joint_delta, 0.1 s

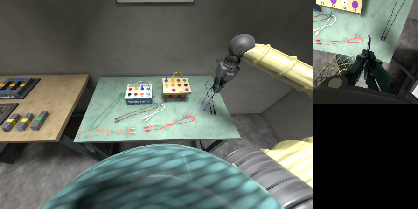R joints 153 94 38 132 95 101 61, 473 -468 350, 0 1 -100, -36 -93 -1, 3. Torso joints 789. Base. Head -16 53. Camera 122 -22 810, 58 -17 -80, -28 -96 0

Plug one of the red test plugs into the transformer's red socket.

R498499500472491501472497 B500500500 E500500
